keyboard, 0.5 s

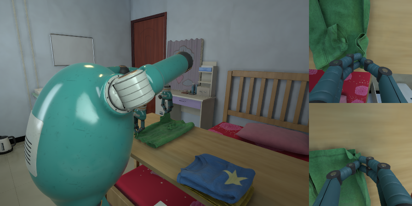R -100 414 974, -16 98 15, -69 -22 69, 0, tips 0 -9 145, 12 4 147, -12 2 146. L 90 352 1181, 3 100 3, -71 0 71, 0, tips 0 6 147, 12 -5 147, -12 -6 147. Base. Camera 1273, 0 24 97, 100 -1 0

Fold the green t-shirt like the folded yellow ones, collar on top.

R> d9 f1 s10 i6 j6 L> d35 f10 s34 i1 l1
